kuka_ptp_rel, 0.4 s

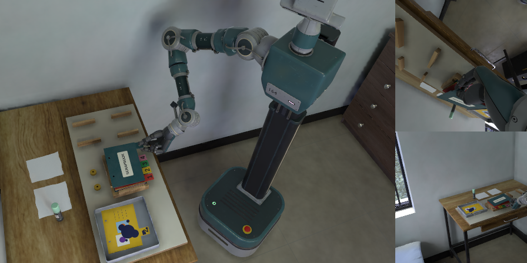R joints 13 68 -65 119 -16 -69 -71, 425 -354 832, 89 -46 -3, -2 1 -100, 0, tips 13 42 124, 24 52 124, 5 55 125, -10 43 56, -22 42 51. Torso joints 743. Base. Camera 1039 298 2010, -54 -35 -77, -64 76 10

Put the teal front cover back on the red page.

PTP_REL {A1 -0.43, A2 1.23, A3 0.40, A4 0.30, A5 0.64, A6 3.09, A7 1.98}
SET_thumb({thumb_x 0.7, thumb_y 1.0, thumb_z -0.5})
SET_index({index_x 0.2, index_y -1.5, index_z -2.3})
